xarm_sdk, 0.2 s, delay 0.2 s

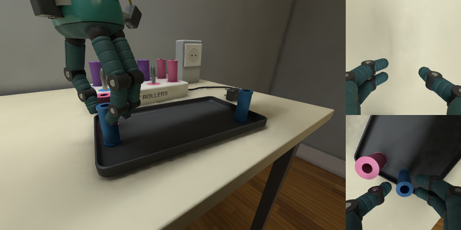R 388 -77 864, -1 -1 -100, -88 -47 1, 35, tips 0 -27 145, 12 26 147, -12 25 147. L 454 269 950, 0 -2 -100, 100 0 0, 46, tips 0 32 146, 12 -31 147, -12 -31 147. Base. Head -33 24. Camera 172 -50 938, 77 -50 -41, -55 -84 0
right.set_servo_cartesian([387.5, -77.1, 863.9, 179.4, -0.3, -62.1])
right.set_gripper_position(238)
right.move_thumb(0.0, -26.6, 145.4)
right.move_index(11.5, 26.2, 147.0)
right.move_middle(-11.5, 25.4, 146.5)
left.set_servo_cartesian([454.3, 268.6, 949.9, 180.0, 1.1, 89.7])
left.set_gripper_position(309)
left.move_thumb(0.0, 32.1, 145.7)
left.move_index(11.5, -30.6, 146.7)
left.move_middle(-11.5, -31.0, 146.7)
base.move(0.0, 0.0, 0.0)
head.move(-33.0, 23.9)

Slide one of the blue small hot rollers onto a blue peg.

right.set_servo_cartesian([387.9, -76.7, 859.7, 179.8, -0.1, -62.2])
right.set_gripper_position(210)
right.move_thumb(0.0, -23.6, 145.4)
right.move_index(11.5, 22.2, 147.0)
right.move_middle(-11.5, 22.4, 146.5)
left.move_thumb(0.0, 32.0, 145.8)
left.move_index(11.5, -30.9, 146.8)
left.move_middle(-11.5, -31.4, 146.8)
base.move(-0.1, 0.0, 0.0)
